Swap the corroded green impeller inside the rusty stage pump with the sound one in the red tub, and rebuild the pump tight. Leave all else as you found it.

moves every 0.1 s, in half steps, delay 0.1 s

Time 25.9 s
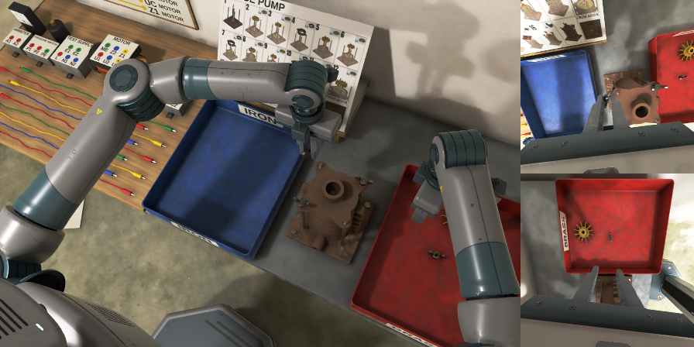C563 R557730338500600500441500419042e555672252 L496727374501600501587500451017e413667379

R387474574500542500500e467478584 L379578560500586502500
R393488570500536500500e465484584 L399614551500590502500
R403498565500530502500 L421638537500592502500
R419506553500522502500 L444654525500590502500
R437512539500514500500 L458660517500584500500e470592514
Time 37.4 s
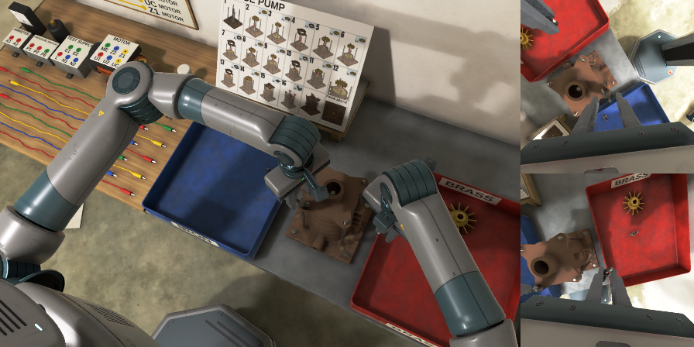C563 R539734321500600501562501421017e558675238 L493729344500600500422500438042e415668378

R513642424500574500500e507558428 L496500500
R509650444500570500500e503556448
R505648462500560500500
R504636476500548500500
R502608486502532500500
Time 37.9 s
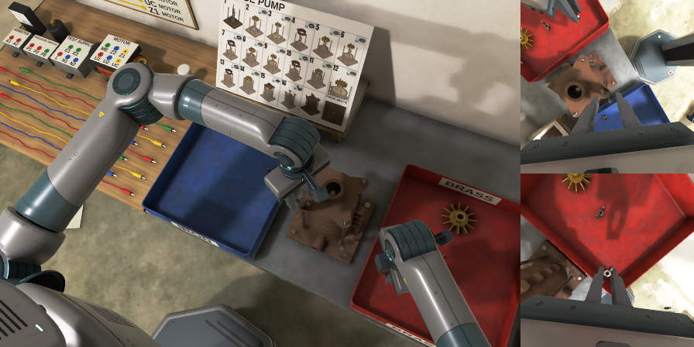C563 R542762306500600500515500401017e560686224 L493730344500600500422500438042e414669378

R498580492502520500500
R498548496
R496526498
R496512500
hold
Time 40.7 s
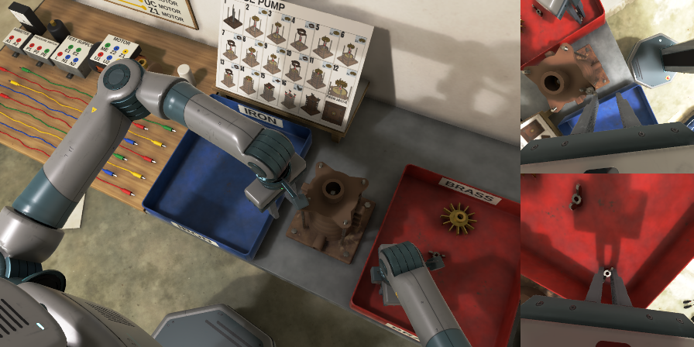C563 R542786305500600500500500400017e559696224 L482735340501600500429501430042e409671382

L572496483
L566498521
L535498559
L501498576
L461498573e445502539
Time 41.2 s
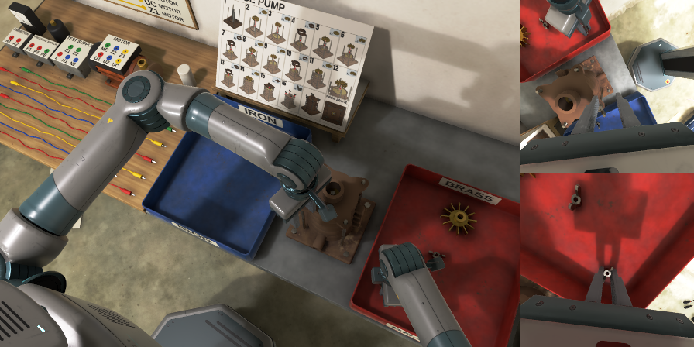C563 R542786304500600500500500400017e559696224 L494734337499600500429499430041e418671375

L431498555e431498547
L420498517
L428498477
L459498441
L493496422
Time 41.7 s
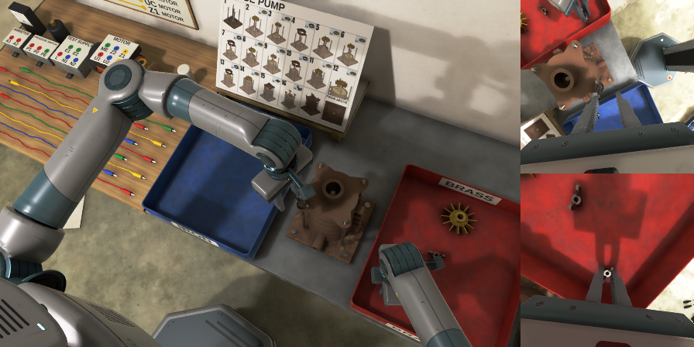C563 R542786305500600500500500400017e559696224 L484734345501600500429501430042e407671383

L533496424
L563496443
L572498481
L566498521
L535498559e506504496
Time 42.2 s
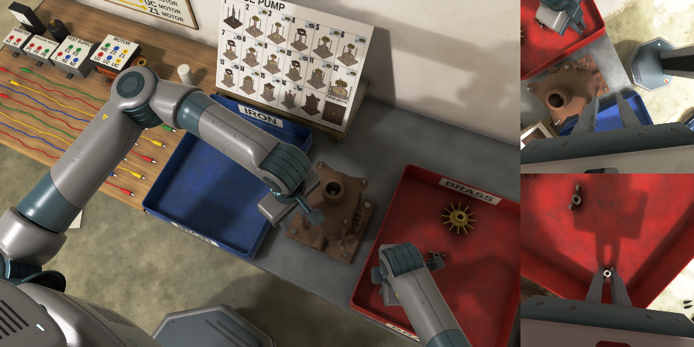C563 R542786305500600501500501400017e559696224 L490734334500600500429500430041e417671376

L501498578e474502520
L461498573e445502539
L431498555e431502547
L420498515e437502541
L428498477e458496525
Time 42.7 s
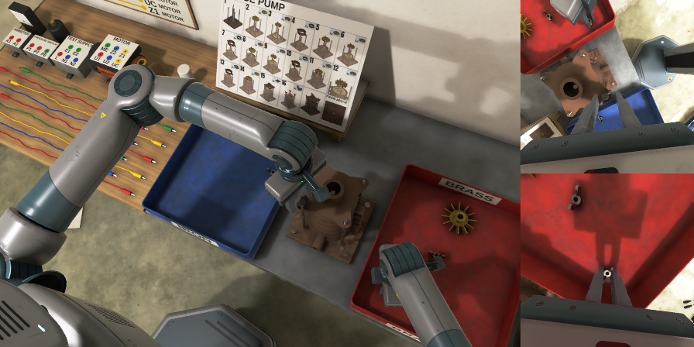C563 R542786305500600500500500400017e559696224 L490734345500600500429500430042e412671380

L459496441
L493498422
L533498424
L563496445
L574496483
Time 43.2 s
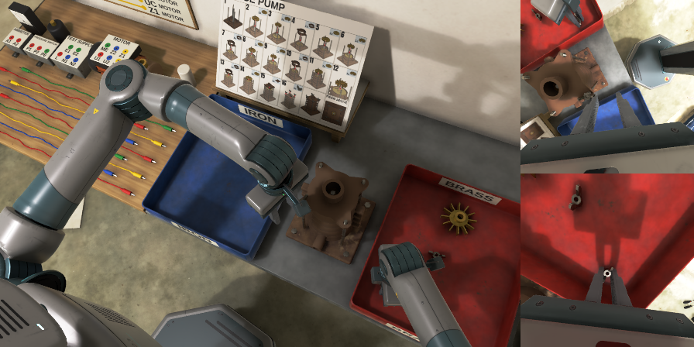C563 R542786305500600500500500400017e559696224 L484734337500600501429501430042e411670380

L568496521
L535498557
L501498576
L461498573
L431498555e431500547
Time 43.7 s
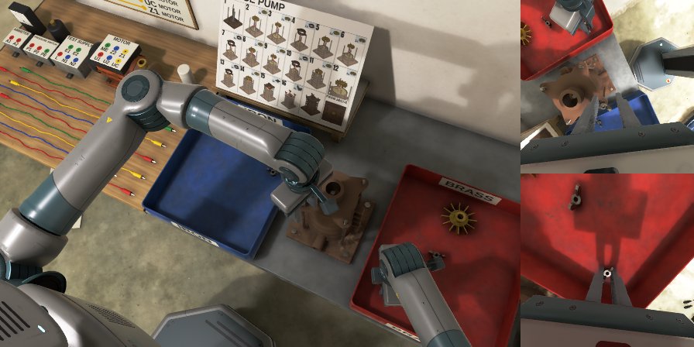C563 R542786304500600500500500400017e559696224 L494734340499600500429499430041e417671376

L420498515e435494541
L428498475
L459498439
L495498422
L535498426
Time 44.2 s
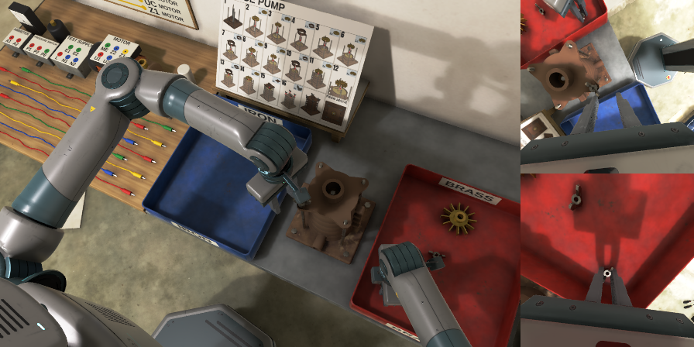C563 R542786305500600500500500400017e559696224 L482734341501600500429501430042e409670382

L563496445
L572496483
L564498521
L523498560
L485498578500504498500
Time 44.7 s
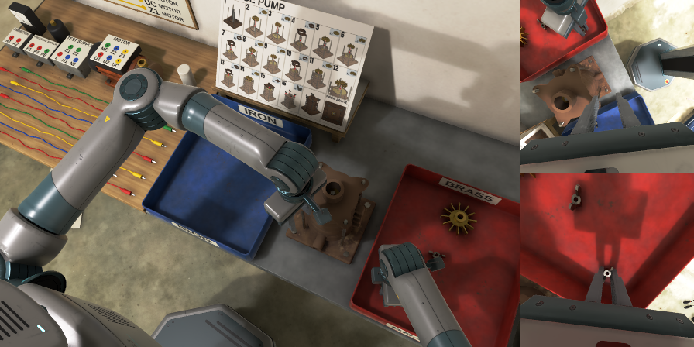C563 R542786304500600501500501400017e559696224 L492734335499600500429500430041e418670375

L479502564500518498500e468506526
L493506538500538498500e486508512
L504514512502562498500e506510498
L508518498502574500500
L502514496502560500500
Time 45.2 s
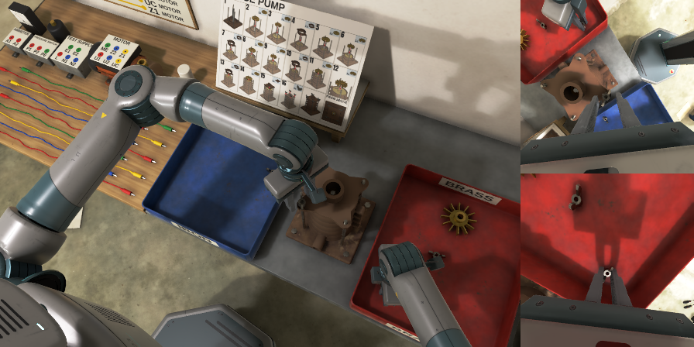C563 R542786305500600500500500400017e559696224 L493735345500600500415500448042e415672378

L498508500
hold
hold
hold
hold
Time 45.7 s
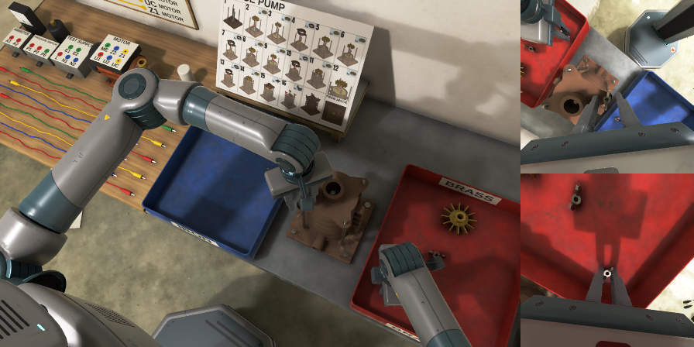C563 R542786305500600500500500400017e559696224 L493737345500600500406500467042e415673378

R498498500500500500540 L498498498500500500460
R498498500500500500540 L498498500500500500460
R498496500500500500532 L498498500500500500460
R498494500 L496498500
hold
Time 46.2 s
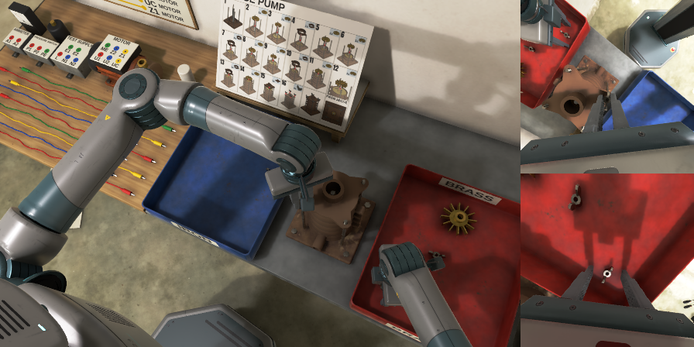C563 R542786305500600500500500400066e559696224 L493737345500600500406500467016e415674378

L496498500500492500500
L496498500500454500500
L498498500498408500500
L498498500498374500500e502494498
L498498500500358500500
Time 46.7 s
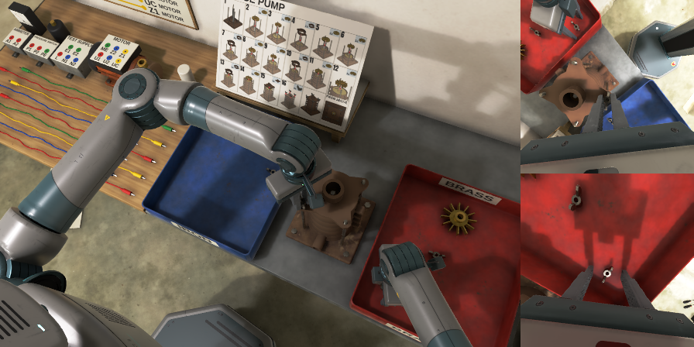C563 R542786305500600500500500400066e559696224 L493737344500600500419500441016e415673378

L498498500500352500500
L498498500500350500500e502484496
L498498502500348500500
R496492500 L498498502500348500500
R496464500500502498500 L498498502500348500500e500482496
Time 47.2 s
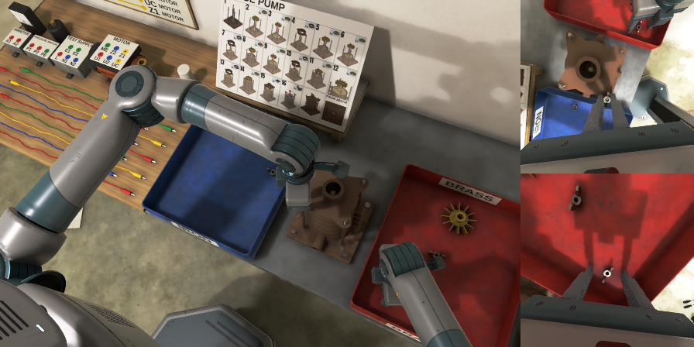C563 R542786305500600500500500400066e559696224 L493737344500600500509500400016e415671378

R496430500500506498500 L498498502500350500500
R496400502500514498500 L498496502500356500500
R494382504500524500500 L498494502500368500500
R492374508498534500500e502450506 L498484504500406500500e498478496
R488368514498544500500e502446516 L494468506e500480496
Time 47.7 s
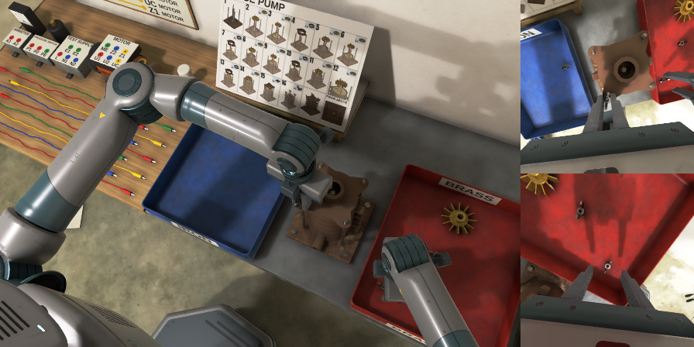C563 R542770305501600501491501400066e559691222 L493736344500600499588500452016e414667377

R482364522498550500500e500444528 L480448522502488498500e480466506
R476364530500556500500e497446540 L461438543502514498500
R467370542500560500500e497448550 L435448569500536498500
R459376551500562500500e493442566 L411472593500550500500
R451386565500564500500 L398504607500562502500
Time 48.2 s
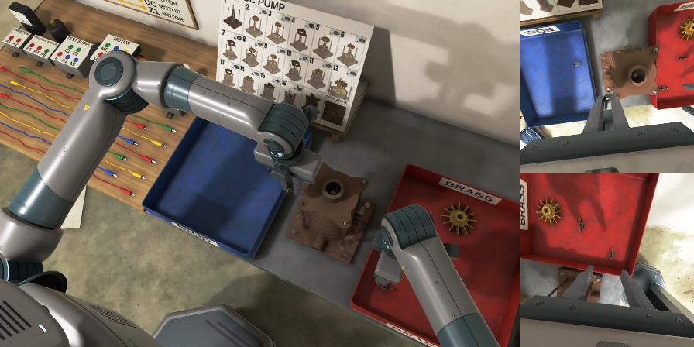C563 R538744311501600500456501410066e559680227 L487727352501600500589499454016e408662380

R445400577500564500500 L396534611500570502500
R437416589500564500500 L405566603500576502500
R433434597500562500500 L413590593500580500500
R427454603500558500500 L427616575502580500500e427578535
R424468607500554500500 L441632559502578500500e438582527
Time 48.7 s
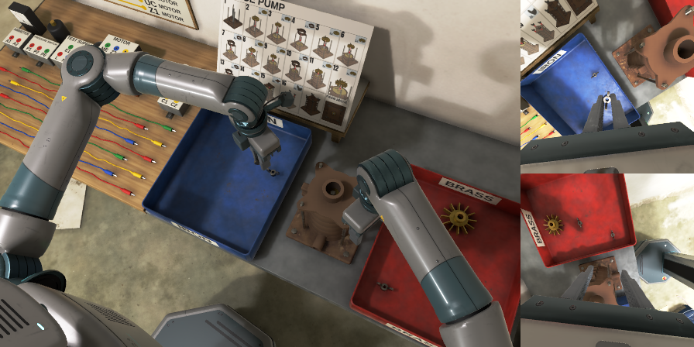C563 R527726327500600500422500438066e556670246 L468738373500600499556499417016e387670392

R425484603500546500500 L455644543502574500500e460586517
R431496595502538500500e469488580 L468650532500568500500e472590512
R443506579502528500500 L478644520500558500500
R455512561502520500500 L486630512502546498500
R469514540 L492600504502532498500
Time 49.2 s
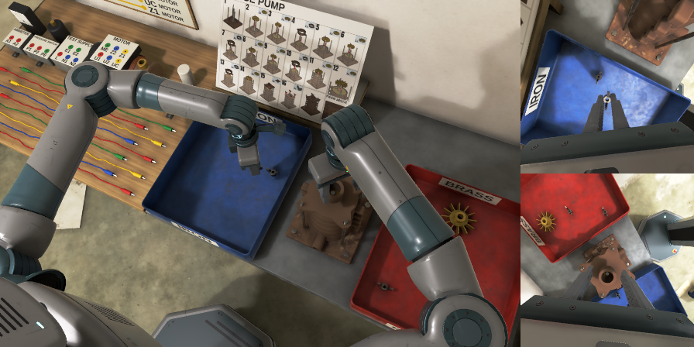C563 R514724347500600500407500462066e548665267 L461767381500600499512499401016e378687396

R482514522 L496572500
R492510510 L498542498
R496508502 L498524498500504500500
L498510498
hold
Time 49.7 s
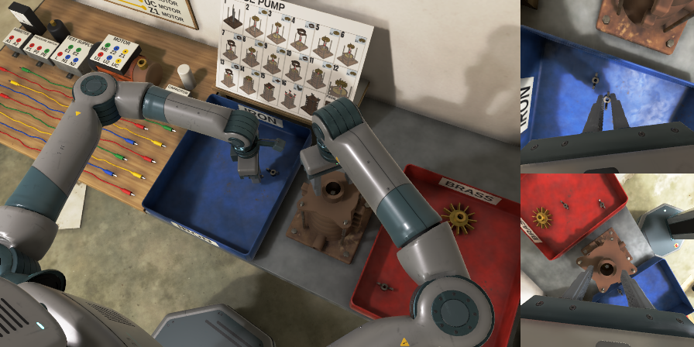C563 R511727351500600500406500465066e546666273 L460779381500600500500500400016e377696395

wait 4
L500498498
hold
L500498498
hold
hold
R500520498500500498500 L498514498
R500540496 L496528498502500500500
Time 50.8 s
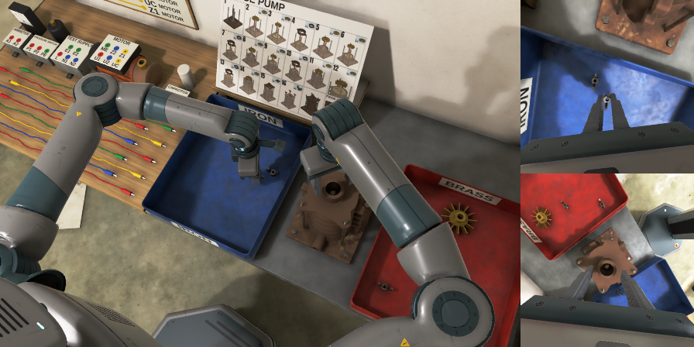C563 R511727351500600500406500465066e546666273 L460780381500600500500500400016e378696395

R500556496 L496536498
R500554498 L498532500
R500538498 L498522498
R498520498
R498506498
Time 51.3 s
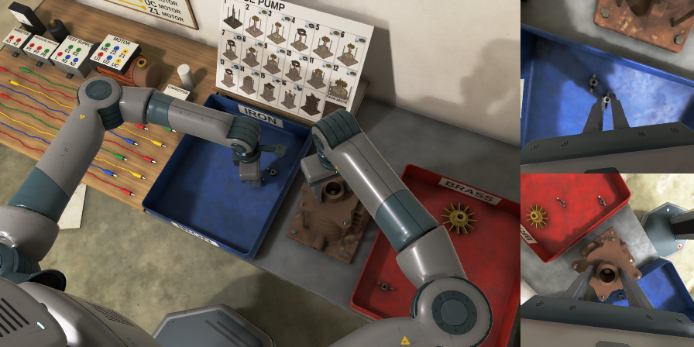C563 R511736351501600500406501465066e547671273 L460786381500600500500500400016e378700395

hold
hold
R498498498500500502460 L498498500500500500540
R498498498500500502460 L498498500500500500540
R498498498500500502460 L498496500500500500540
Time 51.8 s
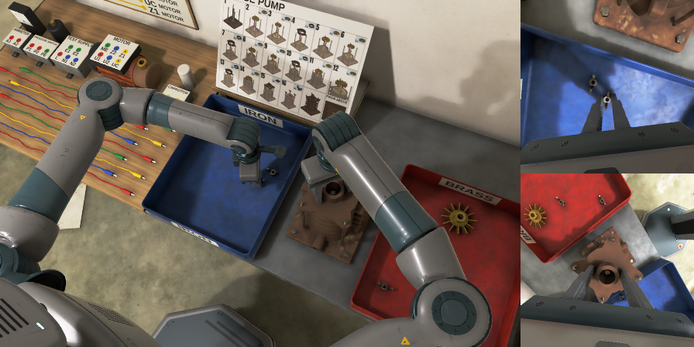C563 R511737351501600500406500465052e547672273 L460786381500600500500500400034e378700395

R498498498500500502490 L500490498500500500540
R498498498500500502490 L500462498500500500540
R498496498500500502490 L500430498500502500531
R498484498 L502402498500504500500
R498468498 L504384494500508500500
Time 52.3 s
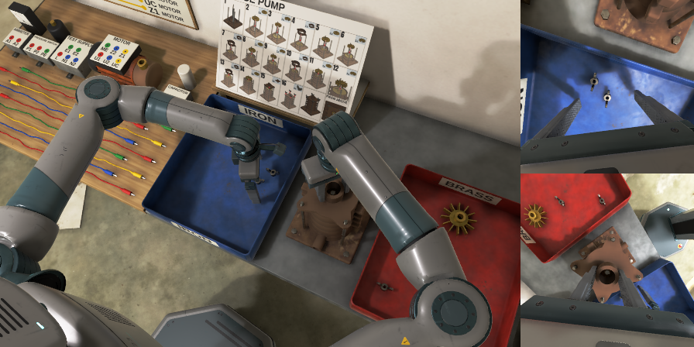C563 R511737351500600500406500465050e547672273 L460782381500600500500500400128e378698395

R498440498 L510374490500512500500e508428502
R502416494 L514366484500516500500
R526414470 L524366478500520500500
R557418441 L534368472500522500500
R585442415 L551376465500522500500
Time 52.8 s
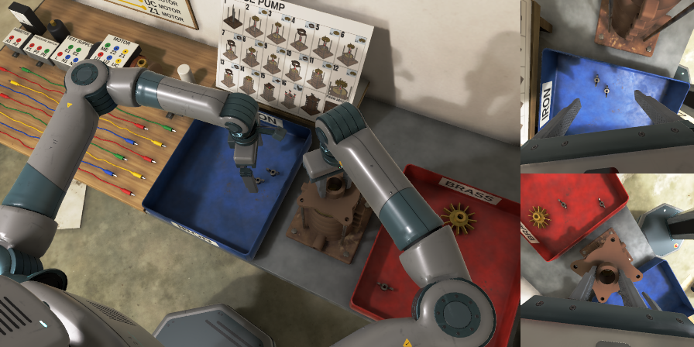C563 R512729350499600500406499465050e547668272 L463757380500600500491500400128e379684396

R599464403e539496397 L565386457500522500500
R605486398e540510389 L577400449500522500500
R605498398e536516385 L587412443500524500500
R603506397e530522386 L595430437500524500500
R601516397e524524390 L603446433500522500500
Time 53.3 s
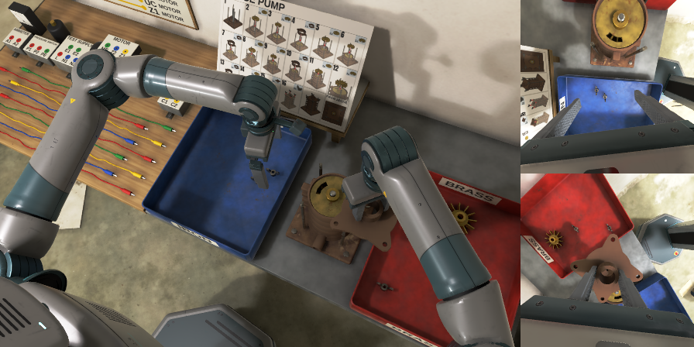C563 R532723332499600500406499465050e555667250 L476735371500600500476500403128e393671390

R597528399e520532392 L609464432502522500500
R595542403e513532402 L611478432502520500500
R589558409e509538408 L605490434502518498500
R581574417e505540414 L595498439500514498500
R571588429 L577506449500510498500
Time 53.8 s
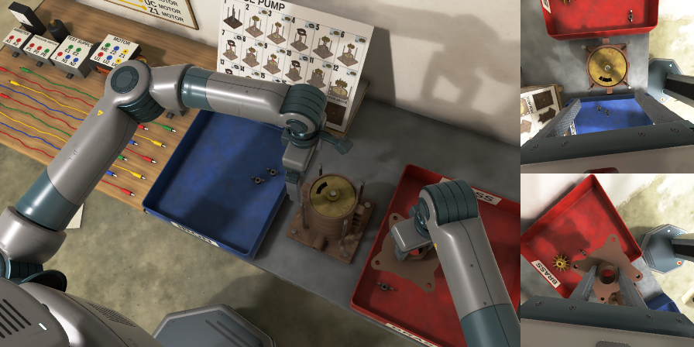C563 R553732312499600500406499465050e559674228 L499728358499600500462500408128e415667377

R559602437 L559512461
R545614451 L536514475
R535622460 L520512486
R522618472 L508510494
R512606484 L500508496
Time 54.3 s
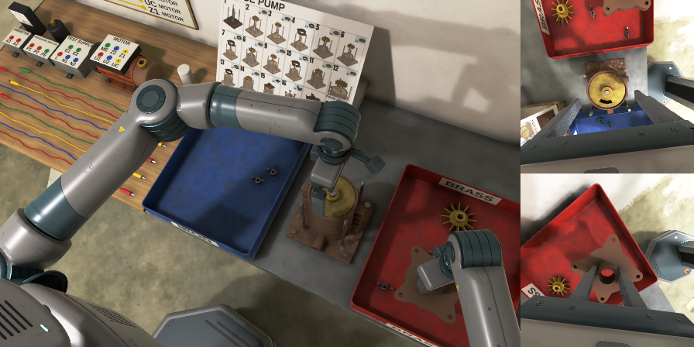C563 R565755300499600500406499465050e559684215 L511730351499600500458500409128e427669367

R502578490e500528504
R498550494e500520506
R496524498e500510506
R496508500e500506506
Re502500508
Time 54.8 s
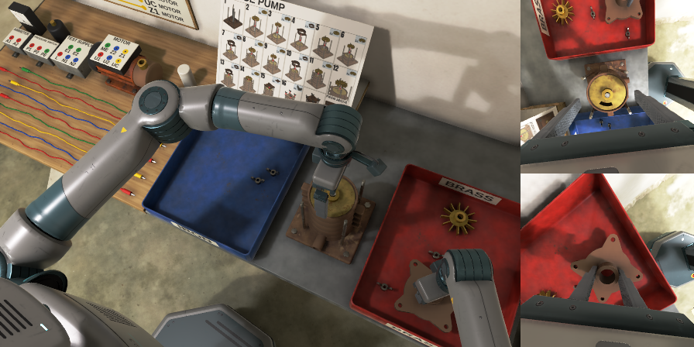C563 R567773298499600500406499465050e559690214 L512732351500600500458500409128e427670367

R496492500 Le508500492
hold
hold
hold
hold
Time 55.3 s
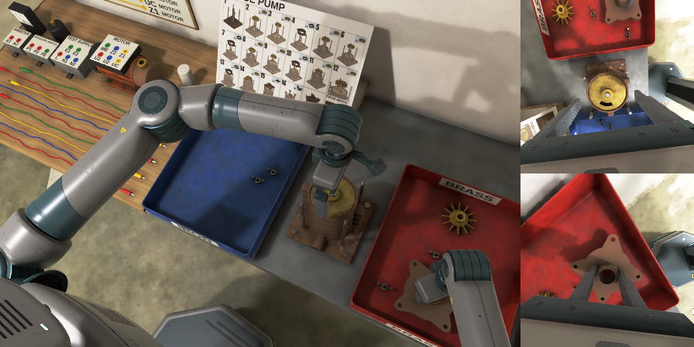C563 R567774298499600500406499465050e559689215 L512732351500600500458500409128e427669367

hold
hold
R496486500 L494496500
R494486500 L492496500
hold
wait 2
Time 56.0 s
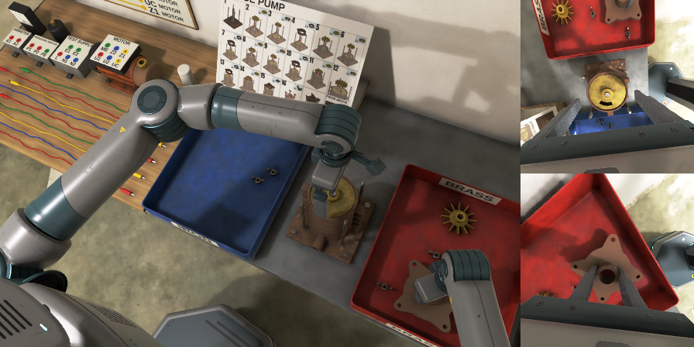C563 R567774298499600500406499465050e559689215 L511732351500600500458500409128e427669367

hold
R498508498e500502508 L494518498500502498500
R500528498502500498500e500510510 L494540498
R500538498e500514512 L494564500
R498534500e500516512 L496576500
R498518500e500512510 L496574500
